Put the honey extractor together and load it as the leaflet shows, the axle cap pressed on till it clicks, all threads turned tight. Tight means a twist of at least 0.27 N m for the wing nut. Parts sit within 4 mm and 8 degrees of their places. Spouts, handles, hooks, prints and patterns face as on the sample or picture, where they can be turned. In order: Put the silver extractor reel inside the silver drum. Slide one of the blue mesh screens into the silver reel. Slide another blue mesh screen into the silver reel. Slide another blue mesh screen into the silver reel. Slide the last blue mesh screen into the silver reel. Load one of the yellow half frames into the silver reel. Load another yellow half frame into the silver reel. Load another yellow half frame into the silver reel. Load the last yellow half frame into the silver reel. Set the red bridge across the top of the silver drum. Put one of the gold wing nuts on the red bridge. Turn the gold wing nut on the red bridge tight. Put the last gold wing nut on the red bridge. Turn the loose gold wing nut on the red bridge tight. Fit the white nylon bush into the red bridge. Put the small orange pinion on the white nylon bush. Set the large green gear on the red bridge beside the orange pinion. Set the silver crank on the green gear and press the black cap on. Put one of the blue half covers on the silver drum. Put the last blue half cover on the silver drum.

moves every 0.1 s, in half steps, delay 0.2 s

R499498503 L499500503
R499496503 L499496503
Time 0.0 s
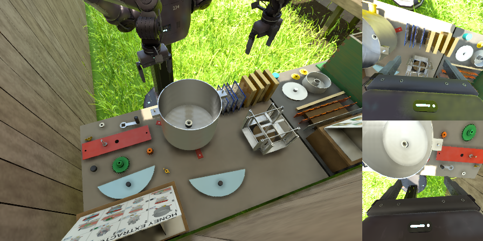C559 R473642393500600500412500453110e408567432 L587634425500600500589500546110e567568499

R499490503e506492498 L499490503e497494493
R499482503e505482496 L499482503e500484494
R499472503e505472496 L499472503e500474494
R499464503e505466496 L499466503e500468494
R499458503e506460498 L499458503e497464493
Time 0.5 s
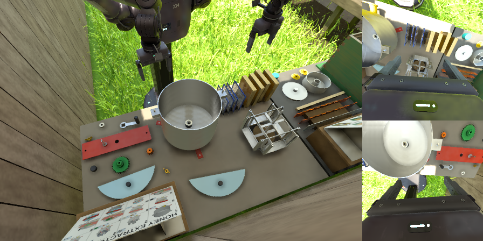C559 R473639393500600500412500453110e408565432 L587631425500600500589500546110e567566499

R499452503e509456501 L500450504e494460491
R501446502e509454501 L499446503e492458490
R499450503e508456499 L499450503e494458490
R499458503e506458498 L499458503e497462493
R499460503e507460497 L499460503e500464494
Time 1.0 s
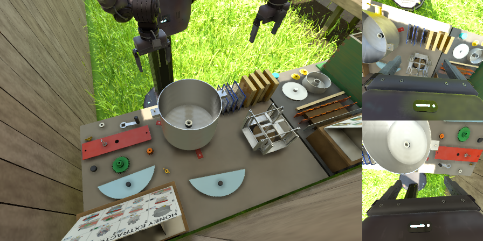C559 R473626393500600500411500453110e408554433 L587618425500600500589500546110e566554499

R499458503e507460497 L499460503e499462492
R499458503e506460498 L499458503e497462493
R499460503e505462496 L499460503e499462492
R499458503e507460495 L499458503e499462492
R499456503e507458497 L498456505e497462493
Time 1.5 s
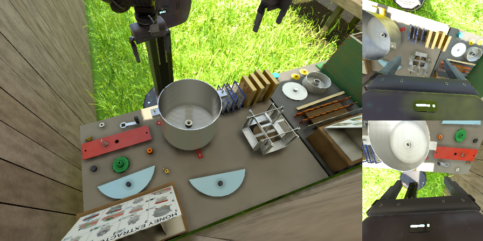C559 R473615393500600500412500453110e408542433 L587606425500600500589500546110e566543499

R501460502e507460497 L500458504e497462493
R499462503e507462495 L499462503e499464492
R499460503e506460498 L499460503e499464492
R499460503e506460498 L499462503e500464494
R500458504e507460497 L499460503e499462492
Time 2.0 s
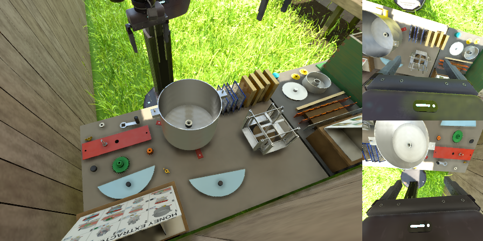C559 R473604393500600500411500453110e408531433 L587595425500600500589500546110e566531499

R500458504e507460495 L497458503e499462492
R499458503e507460495 L497458503e499462492
R499458503e507458497 L500458504e496462491
R499458503e507460497 L500460504e497462493
R499460503e507460497 L499460503e499464492
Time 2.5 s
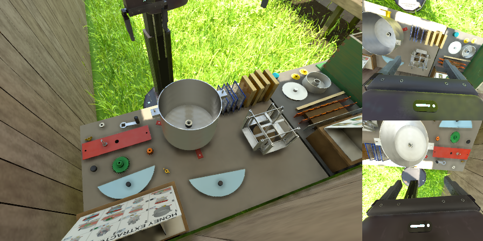C559 R473593393500600500411500453110e408519433 L587585425500600500589500547110e566520499

R499458503e507460497 L499458503e498464490
R499458503e507460497 L499458503e496462491
R499460503e507460495 L499460503e497462493
R499462503e506462493 L498462505e501464493
R499468503e505464491 L500468504e506466493
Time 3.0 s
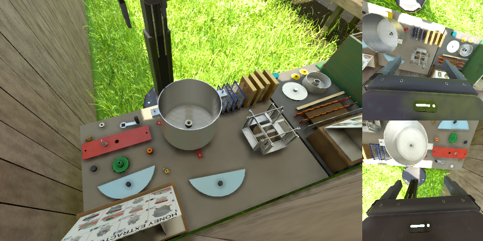C559 R473581393500600500412500453110e408508433 L587572425500600500589500546110e566508499

R500478504e504472494 L499478503e504474494
R500486504e505484496 L499488503e499488492
R499494503
hold
hold
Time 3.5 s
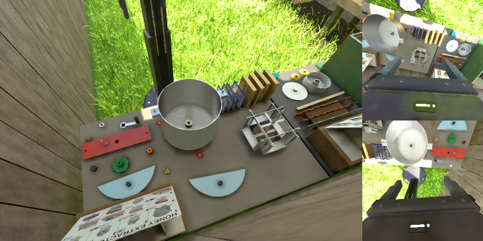C559 R473575393500600500412500453110e407499432 L587566425500600500589500546110e567500499

hold
hold
B503501496
B511502486
B520502473
B529503461
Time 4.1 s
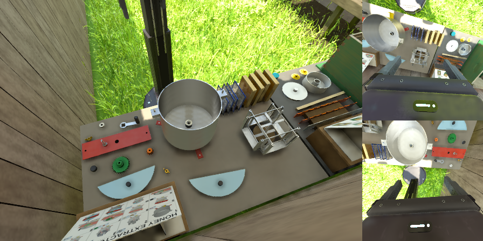C559 R473574393500600500411500454110e407500432 L587566425500600500589500546110e567500499

B535504453
B539505449
B540504447
B538504449
B534504454
